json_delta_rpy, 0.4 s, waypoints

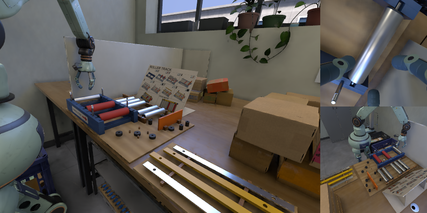R 384 339 886, -6 0 -100, 2 100 0, 55, tips 0 -36 147, 31 18 147, -31 18 147. Base. Camera 15 -581 1108, 71 62 -34, 67 -74 6

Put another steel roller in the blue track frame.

{"arm": {"position": {"x": 146.3, "y": -69.7, "z": 12.4}, "rotation": {"roll": -0.2, "pitch": -2.1, "yaw": 0.1}, "grip": 0.40, "thumb": {"thumb_x": 0.0, "thumb_y": -0.5, "thumb_z": 0.0}, "index": {"index_x": 0.5, "index_y": 0.0, "index_z": 0.0}, "middle": {"middle_x": -0.7, "middle_y": 0.0, "middle_z": 0.0}}, "base": {"forward": 0.1, "left": 0.0, "turn_left": 0.0}}
